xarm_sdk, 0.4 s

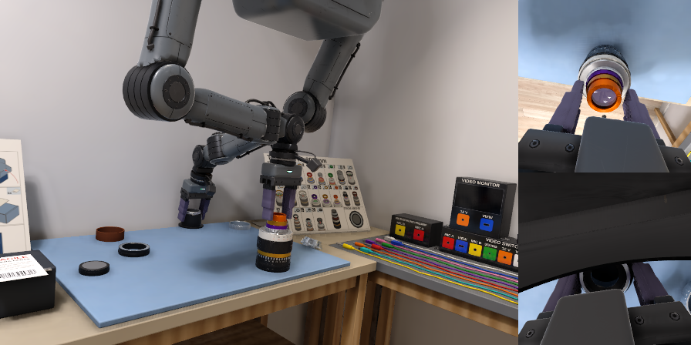R 490 -91 45, 26 0 -97, -1 -100 0, 66. L 68 -52 144, 0 0 -100, -1 -100 0, 55. Base. Camera -604 655 334, 73 -68 -10, -68 -73 9
right.set_servo_cartesian([489.9, -91.1, 45.3, 179.9, -14.8, -0.5])
right.set_gripper_position(593)
left.set_servo_cartesian([68.2, -51.5, 143.7, -179.8, 0.1, -0.7])
left.set_gripper_position(496)
base.move(0.0, 0.0, 0.0)

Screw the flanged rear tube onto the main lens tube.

right.set_servo_cartesian([488.0, -91.5, 46.3, 179.9, -14.8, -0.5])
right.set_gripper_position(468)
left.set_servo_cartesian([97.2, -32.7, 173.8, -179.8, 0.0, -0.7])
left.set_gripper_position(803)
